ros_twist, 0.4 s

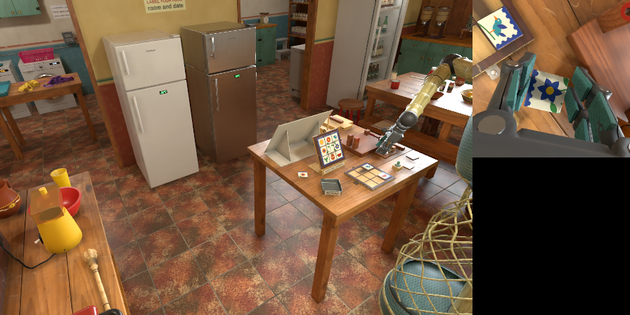R 563 -78 106, 39 9 -92, 54 -83 15, 51. Base. Camera -76 1477 1001, 68 -51 -53, -62 -78 -5

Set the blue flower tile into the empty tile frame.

twist: {linear: {x: -0.030, y: 0.057, z: 0.039}, angular: {x: -0.35, y: -0.10, z: 1.16}}
gripper: {position: 0.041}
cmd_vel: {linear: {x: 0.000, y: 0.000}, angular: {z: 0.000}}
